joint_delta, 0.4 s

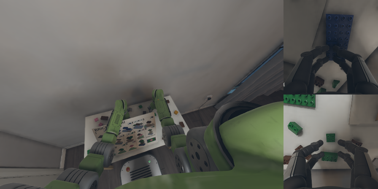R joints 9 -4 37 53 148 104 48, 488 -259 59, 0 0 -100, -2 100 0, 37, tips 18 -27 146, 18 26 147, -18 27 146, -18 -27 147. L joints -24 11 17 57 149 100 17, 488 11 45, 2 -1 -100, 92 39 2, 8, tips 18 12 146, 18 -12 147, -18 -12 147, -18 15 147. Torso joints 830. Base. Camera 100 -22 908, 57 -17 -81, -29 -96 0

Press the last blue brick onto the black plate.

R500505499496500501500499t500500500i500500500m500500500r500500500 L500512476478517464515492t501475486i500537476m500538476r500462476 T499 B500500500
